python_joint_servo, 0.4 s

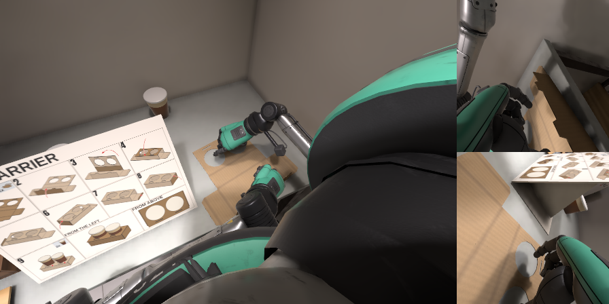R joints -13 25 12 110 62 -74 -91, 380 -280 37, 34 -6 -94, 19 98 1, 57, tips 15 -3 125, 15 96 126, 6 43 74, -10 41 66, -22 39 59. L joints 30 -2 -91 105 -3 -70 0, 200 -246 92, 50 0 -87, 1 100 0, 47, tips 15 -4 123, 15 -90 124, 6 -43 74, -10 -40 66, -21 -39 59. Torso joints 329. Base. Head -36 54. Camera 79 -43 593, 44 -34 -83, -59 -81 3
right.servo_j([-0.232, 0.429, 0.211, 1.918, 1.087, -1.294, -1.586])
right.gripper.move(0.057)
right.move_thumb(0.015, -0.003, 0.125)
right.move_index(0.015, 0.096, 0.126)
right.move_middle(0.006, 0.043, 0.074)
right.move_ring(-0.010, 0.041, 0.066)
right.move_little(-0.022, 0.039, 0.059)
left.servo_j([0.515, -0.037, -1.594, 1.832, -0.055, -1.221, -0.006])
left.gripper.move(0.047)
left.move_thumb(0.015, -0.004, 0.123)
left.move_index(0.015, -0.090, 0.124)
left.move_middle(0.006, -0.043, 0.074)
left.move_ring(-0.010, -0.040, 0.066)
left.move_little(-0.021, -0.039, 0.059)
torso.move(0.329)
base.move(0.000, 0.000, 0.000)
head.move(-0.628, 0.943)

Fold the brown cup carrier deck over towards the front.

right.servo_j([-0.122, 0.419, 0.194, 1.856, 0.969, -1.326, -1.293])
right.gripper.move(0.031)
right.move_thumb(0.016, 0.016, 0.107)
right.move_index(0.016, 0.078, 0.108)
right.move_middle(0.006, 0.043, 0.075)
right.move_little(-0.021, 0.039, 0.059)
left.move_thumb(0.014, -0.004, 0.123)
left.move_index(0.015, -0.089, 0.124)
left.move_middle(0.006, -0.044, 0.073)
left.move_ring(-0.010, -0.041, 0.066)
left.move_little(-0.021, -0.039, 0.060)
